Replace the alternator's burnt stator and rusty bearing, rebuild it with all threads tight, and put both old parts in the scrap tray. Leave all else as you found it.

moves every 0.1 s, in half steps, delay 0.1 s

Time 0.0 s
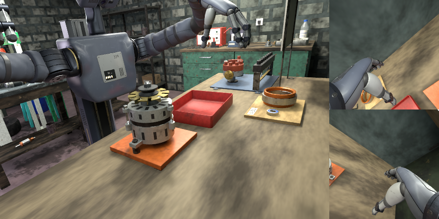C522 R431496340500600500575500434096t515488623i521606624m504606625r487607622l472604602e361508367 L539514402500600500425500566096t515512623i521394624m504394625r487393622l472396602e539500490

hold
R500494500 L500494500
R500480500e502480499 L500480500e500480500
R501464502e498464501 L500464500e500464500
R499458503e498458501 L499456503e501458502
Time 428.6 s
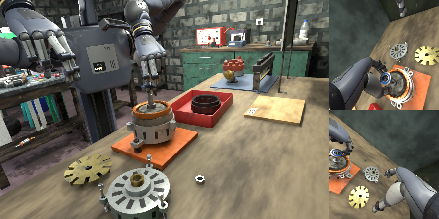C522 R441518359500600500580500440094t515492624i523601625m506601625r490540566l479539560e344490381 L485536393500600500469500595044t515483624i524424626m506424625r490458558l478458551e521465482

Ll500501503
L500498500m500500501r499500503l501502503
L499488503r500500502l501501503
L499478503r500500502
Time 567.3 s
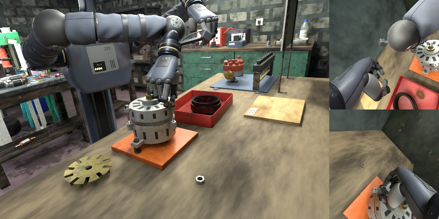C522 R499550383500600500454500411000t518536605i518557608m507545563r490541556l478541551e430495390 L528518428500600500460501592006t518468606i518438608m507456574r490460566l479461560e540476528

R500500500500512500500
R500500500
hold
hold
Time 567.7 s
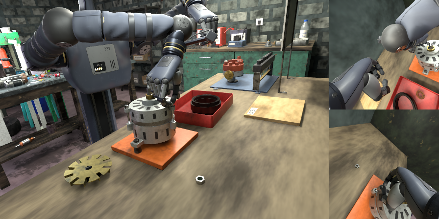C522 R499550383500600500444500417000t518536605i518557608m507545562r490543556l478542551e434494394 L528517428500600499460501592006t518468606i518438608m507456574r490460566l479461560e540476528

Rt500508496i502490494
R500500500500490500500t500503499i501496498
R500500500500454500500t500499500i500501500
R499500498500414500500t500498500i500502500e440476458
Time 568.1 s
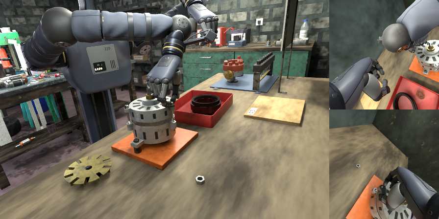C522 R499550383500600500451500413000t518536605i518557609m507545562r490543556l478542551e434494393 L528517428500600499460501592006t518468606i518438608m507456574r490460566l479461560e540476528

R499500496500396500500t500496502i500503500
R499500496500392500500t500496501e414486450
R499500498500392500500
R499500498499392498500t500500499i500502499m500499503r500498502l500499502e409508454
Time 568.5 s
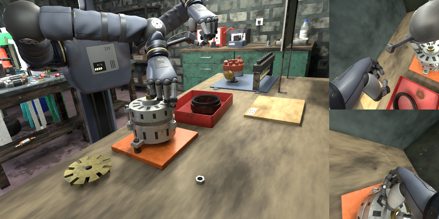C522 R499550383500600500526500403006t518532607i518560609m507545562r490543556l478542551e419490383 L528518428500600499460501592006t518468606i518438608m507456574r490460566l479461560e540476528

R501500497502392499500m500498507r500499504l501498503
R501500497502394499500t500501500m500498507r500497505l501498506e425524468
R501500497501404497500m500499507r500499506l500500504e443522478
R501498497501416497500m499500505l500500503
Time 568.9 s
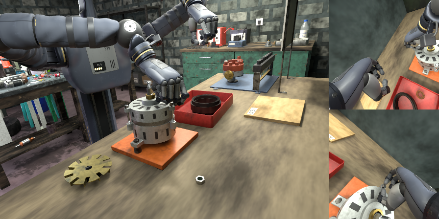C522 R499550382499600500588500452005t518533606i518562608m507543569r490540561l478540556e401493375 L528517428501600499460501592006t518468606i518438608m507456574r490460566l479461560e540476528

R503498497500420500500r500501503l500500502
R503500497500420500500r500500502
R504502499500420500500m500500501r500500502
R502500499500414500500l501500501e532584499
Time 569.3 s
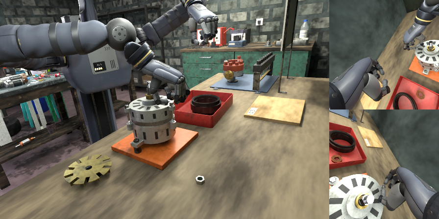C522 R500550382500600500599500510005t518533606i518562608m506543573r490540565l478540558e397501372 L528517428500600499460501592006t518468606i518438608m507456574r490460566l479461560e540476528

R503500501500406500500e555586510
R502504499500402500500
R503502501500396500500l500499501
R501500504499412498500t500504500i500495500
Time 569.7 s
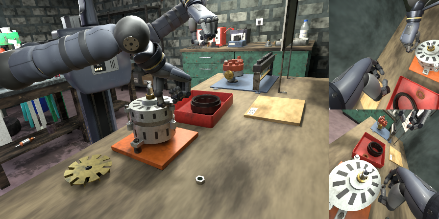C522 R500550382500600500569500573005t518533606i518562608m506543574r490541566l479540559e408515374 L528518427500600500460501592006t518468606i518438608m507456574r490460566l479461560e540476528

R501500504499454498500
R497498499498508501500i500495500
R497498497498562501500t499498500i500495500e436498470
R497500497498594501500i500499500
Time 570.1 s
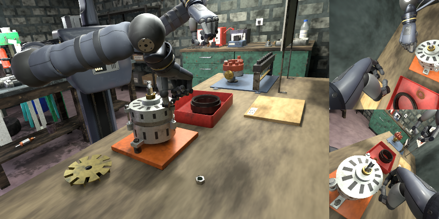C522 R500550383500600500554500584000t518535607i518558608m506543574r490541566l479539560e417516378 L528518428500600499460501592006t518468606i518438608m507456574r490460566l479461560e540476528

R495500498500600500500t501503498i501496498m500501499r500500499l500500499
R497502497501596497500t501508496i502492495m500500497r500500497l501500497e429474479
R499500496499590498500t501511494i502489492m500500497 Le497498499
R497500497500586500500i502489493m500500497r500500497l501501497
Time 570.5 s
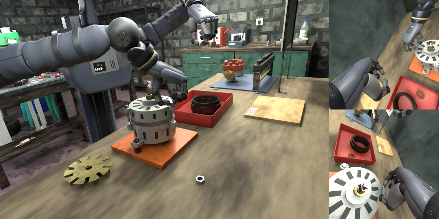C522 R500550383500600500596500527000t518535605i519557608m506543572r490540564l479539558e400513372 L528518428500600499460501592006t518468606i518438608m507456574r490460566l479461560e540476528

R495500498502586499500t501510495i502489494m500500497r500500497l501501497e489472500
R496500499499588498500t502510495m500500497
R496500499500592500500m500500497r500500497l500500498
R496500501500600500500m500500497l500500498
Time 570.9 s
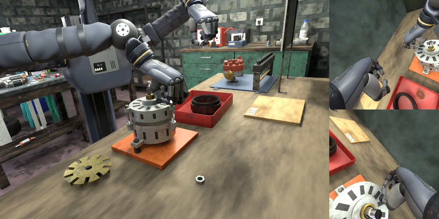C522 R500550382500600500593500463000t517536606i518557608m506543568r490540561l479540555e397505371 L528518428500600499460501592006t518468606i518438608m507456574r490460566l479461560e540476528

R496500501498608501500m500500497r500501497l500500498
R497500503498610501500
R497500503500610500500m500501498l500501498e586486539
R499500503500608500500m500501498r499501498
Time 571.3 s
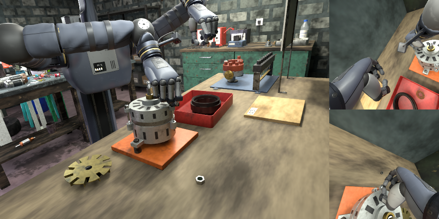C522 R499550382501600501538501408000t518536606i518557608m506544565r490541558l479540552e411501376 L528518428500600500460501592006t518468606i518438608m507456574r490460566l479461560e540476528

R499502504499608503500e589478557
R499502504499610503500e585452571
R499502504499600503500t501507496i502492496r500501500l500501500e573468567
R501500502498558501500t500502499i500498499r501500500l500501500
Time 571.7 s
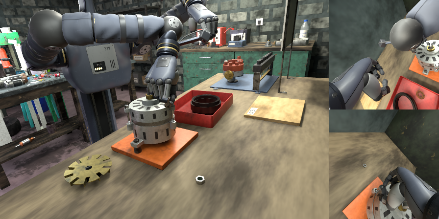C522 R499550383500600500459500409000t518536606i519556608m506544563r490542556l478541551e429495388 L528517428501600499460501592006t518468606i518438608m507456574r490460566l479461560e540476528

R500500500500508500500t500499500i500501500l500499500e508490510
R499500498500452500500t500497500i499502500r500499500l500499500e469464486
R497500499500410500500t500496501i499503500
R497500499500394500500
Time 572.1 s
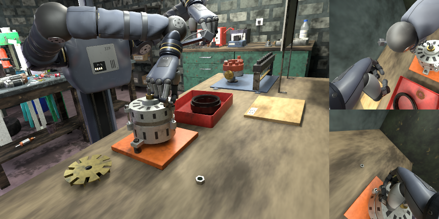C522 R499550383500600500467500406003t518534605i518559608m506544563r490541556l478541551e431491392 L528518428500600499460501592006t518468606i518438608m507456574r490460566l479461560e540476528

R499500498500392500500t500499500
R501500497500392500500t500501500
R501498497500392500500i500502500m500499504r500499502l501500501
R499498498502394499500m500500506r500499505l501499505e416520460
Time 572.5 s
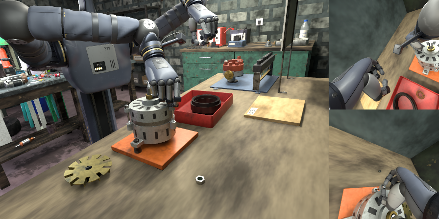C522 R499551383499600500547500412005t517532606i518560608m506544563r490541556l478541551e414489381 L528518428500600499460501592006t518468606i518438608m507456574r490460566l479461560e540476528

R499500498501398497500i500501500m500500506
R501498497501408497500m500500506
R503500497500416500500t500499500m500500502r500500502l500500502
R505500496500420500500m500500502r500500502
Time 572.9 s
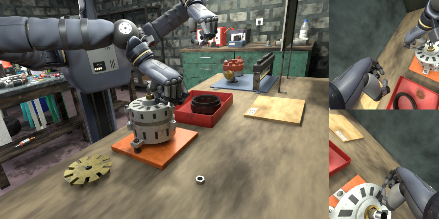C522 R499550382500600500594500466005t517533606i518562608m506544571r490540561l479539556e399495373 L528517428500600499460501592006t518468606i518438608m507456574r490460566l479461560e540476528

R503500497501420497500m500500502r500500502l500500502
R502500499499420498500r500500502
R502500499498414501500m500500502r500500502l500500502e532578501
R503500501500406500500r500500502e559580511
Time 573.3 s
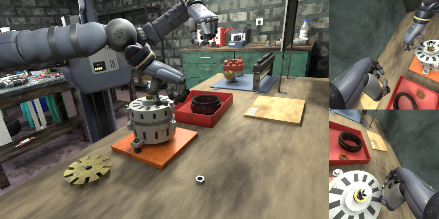C522 R500550382500600500597500525006t517532606i518562608m506544573r490540564l478539558e397505371 L528517428501600499460501592006t518468606i518438608m507456574r490460566l479461560e540476528

R500504500500400500500
R503502501498396501500
R503498503500412500500t500505500i500495500
R501498504500454500500
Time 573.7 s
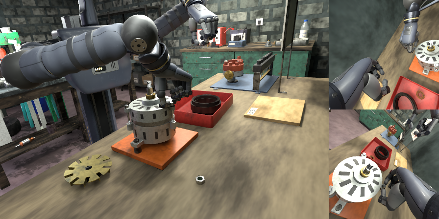C522 R500551382500600501554499584005t517532606i518562608m506543574r490540566l478539559e413516376 L528518427500600500460501592006t518468606i518438608m507456574r490460566l479461560e540476528

R498498501498508501500i501495500
R497500497498562501500t500498500i501494500e432500469
R497500497500594500500t500499499i500498499
R495500498500600500500t501504497i501495496m500500499r500500499l501500499
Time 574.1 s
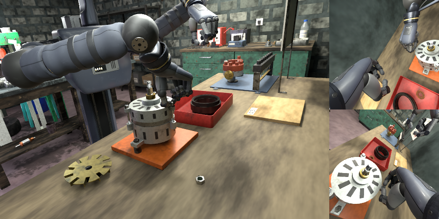C522 R500550383500600500569500573001t517534607i519557609m506543574r490540566l478539559e413516376 L528518428500600499460501592006t518468606i518438608m507456574r490460566l479461560e540476528

R497502497499596498500t501509495i502491493m500500497r500500497l501500497
R497500497499592498500t501510495i502488493
R495500498499590498500t501510495i502488493m500500497r500500497l501500497e468454494
R495500498500588500500t501510496m500500497r500500497e489464500
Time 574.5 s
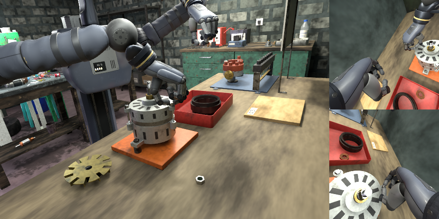C522 R500550382500600500599500510000t518536605i518557608m506544571r490540563l479539557e398512371 L528518428500600499460501592006t518468606i518438608m507456574r490460566l479461560e540476528

R496500499500588500500m500500497l500500498
R496500501500592500500i503487492m500500497r500500497l500500498
R496502501500600500500
R497502503500608500500t500508496m500500497r500501497l500501498
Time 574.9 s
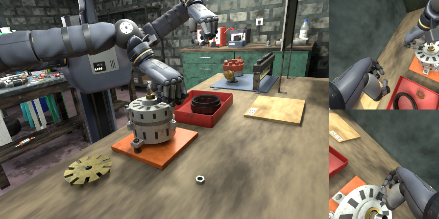C522 R499550382500600501583500445000t518537605i518557609m506544567r491540559l479540554e399505372 L528518428500600500460501592006t518468606i518438608m507456574r490460566l479461560e540476528

R499502503498610501500e582476534
R499502503499608503500m500500497l500501498
R499502503501608502500m500501498r499501499
R499502504501610502500e587476558
